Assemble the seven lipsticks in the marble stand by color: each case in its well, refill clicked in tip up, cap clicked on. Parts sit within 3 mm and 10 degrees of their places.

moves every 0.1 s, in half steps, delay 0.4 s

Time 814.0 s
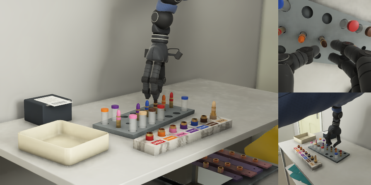C514 R515598645492598483459482411020t500478676i515521678m485520678e619474695

hold
hold
Rt500504500i500496500m500496500
R502498499t500505500i500495500
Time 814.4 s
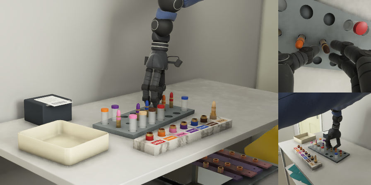C514 R515604644492598483459482411020t500478676i515521678m485520678e617477695

Ri500495500m500495500
Rt500505500i500495500m500495500
Rt500505500i500495500m500495500
Ri500495500m500495500
Rt500499500i500500499m500495500
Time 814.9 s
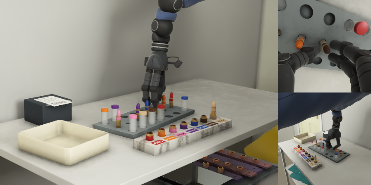C514 R515604645492598484459482411014t500481676i515518678m485518678e617478695

Ri500500499m500495500
Rt500506498i500494498m500497499
Rt500517493i500486495m500491495
Rt500525488i500479492m500485492
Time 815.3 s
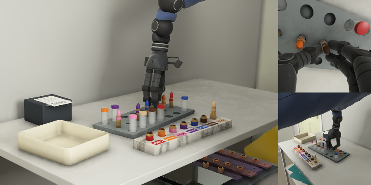C514 R515604645492598483459482411006t500485677i515515679m485512678e617478695

Rt500525487i500476490m500485492
Ri500475489
Ri500474488
hold
